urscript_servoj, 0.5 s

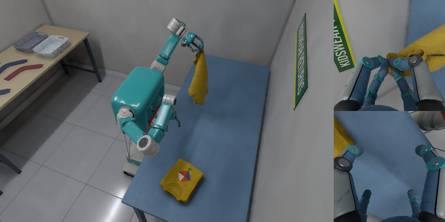R joints 95 59 -52 126 117 -100 4, 309 -157 270, -2 4 -100, 2 100 4, 110, tips 0 -62 124, 62 0 124, 0 62 124, -62 0 124. L joints 148 70 -74 98 -82 99 -74, 386 202 616, 82 0 -57, -41 -70 -59, 5, tips 0 10 119, 6 0 119, 0 -9 119, -7 0 119. Torso joints 388. Base. Camera 658 -967 1383, -27 60 -75, 93 37 -4
servoj([1.6620, 1.0239, -0.9112, 2.1999, 2.0502, -1.7487, 0.0771]) # right
rq_move(33) # right
set_thumb([0.000, -0.062, 0.124]) # right
set_index([0.062, 0.000, 0.124]) # right
set_middle([0.000, 0.062, 0.124]) # right
set_ring([-0.062, 0.000, 0.124]) # right
servoj([2.5889, 1.2217, -1.2943, 1.7145, -1.4300, 1.7204, -1.2933]) # left
rq_move(245) # left
set_thumb([0.000, 0.010, 0.119]) # left
set_index([0.006, 0.000, 0.119]) # left
set_middle([0.000, -0.009, 0.119]) # left
set_ring([-0.007, 0.000, 0.119]) # left
set_torso([0.388])
set_base([0.000, 0.000, 0.0000])

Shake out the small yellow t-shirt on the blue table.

servoj([1.6054, 1.0393, -0.8779, 2.1943, 2.0661, -1.6485, 0.1154]) # right
rq_move(83) # right
set_thumb([0.000, -0.050, 0.123]) # right
set_index([0.049, 0.000, 0.123]) # right
set_middle([0.000, 0.049, 0.123]) # right
set_ring([-0.049, 0.000, 0.123]) # right
rq_move(255) # left
set_thumb([0.000, -0.011, 0.103]) # left
set_index([-0.022, 0.000, 0.092]) # left
set_middle([0.000, 0.021, 0.092]) # left
set_ring([0.023, 0.000, 0.090]) # left
